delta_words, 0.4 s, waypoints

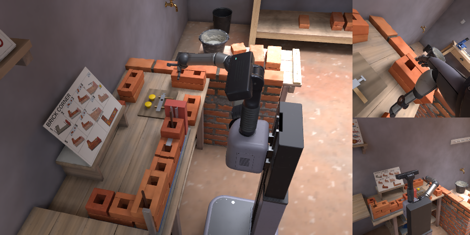R -65 1175 1501, -21 98 1, 5 0 100, 81, tips 13 -28 92, 18 107 93, 3 108 93, -10 108 90. Base. Camera 1344, -5 72 69, 100 7 0

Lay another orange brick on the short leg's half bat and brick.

R right 56 down 26 away 80 cw 11t500500500i500500500m500500500r500500500 B500500500
